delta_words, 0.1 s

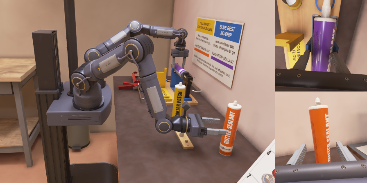R 343 438 783, 100 0 -6, -6 0 -100, 76. L 297 384 1513, 0 100 -1, 99 1 11, 58. Base. Camera 559, 1 36 93, 100 -4 0

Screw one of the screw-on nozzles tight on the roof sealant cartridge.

R right 21 down 1 near 2 tipaway 0 L right 1 up 17 tipaway 0 open 6 B500500500
